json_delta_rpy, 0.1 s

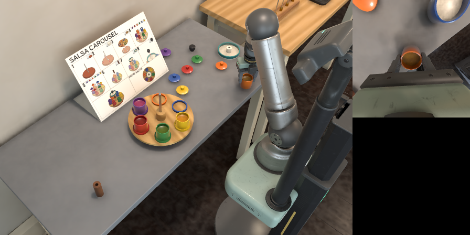R 358 -263 40, 0 0 -100, -64 -77 0, 53. Base. Camera -180 816 1203, 42 -47 -78, -74 -67 0

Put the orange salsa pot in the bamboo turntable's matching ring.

{"arm": {"position": {"x": 3.0, "y": 4.1, "z": 9.0}, "rotation": {"roll": 0.0, "pitch": 0.0, "yaw": 0.5}, "grip": 0.38}}
